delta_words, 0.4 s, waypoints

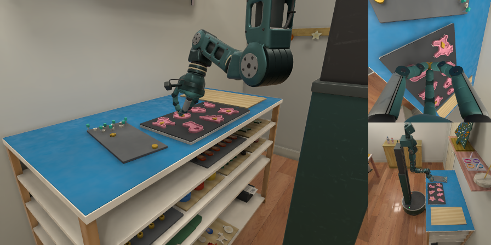R -10 232 773, -31 85 43, 5 -44 90, 7, tips 0 -12 153, 11 6 153, -10 6 153. Base. Camera 1115, 0 34 94, 100 1 0

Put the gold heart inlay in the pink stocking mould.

R right 23 down 10 away 11 tipnear 16 cw 29 tipleft 4 close 7t500509496i491495495m511494493 B500500500
